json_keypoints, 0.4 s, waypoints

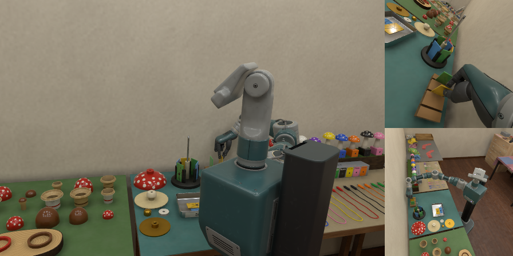R 548 -513 96, 5 9 -99, 59 80 10, 0, tips 15 38 125, 16 52 126, 6 44 69, -10 41 61, -21 40 56. Base. Camera -314 581 653, 67 -68 -29, -70 -71 5
{"arm": {"points": [541.9, -523.6, 215.3, 541.9, -521.2, 94.9, 553.8, -505.2, 96.9], "thumb": [15.0, 37.8, 124.7], "index": [16.4, 52.3, 125.8], "middle": [6.5, 43.8, 68.8], "ring": [-9.6, 40.9, 61.2], "little": [-21.3, 39.9, 55.7]}, "base": [0.0, 0.0, 0.000]}

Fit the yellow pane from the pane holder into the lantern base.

{"arm": {"points": [537.1, -515.8, 264.4, 537.9, -512.7, 144.0, 550.0, -496.4, 146.2], "thumb": [15.9, 44.1, 123.0], "index": [17.4, 46.7, 123.9], "middle": [6.4, 43.8, 69.3], "ring": [-9.7, 40.6, 61.7], "little": [-20.8, 39.4, 56.1]}, "base": [-0.1, 0.0, -0.001]}
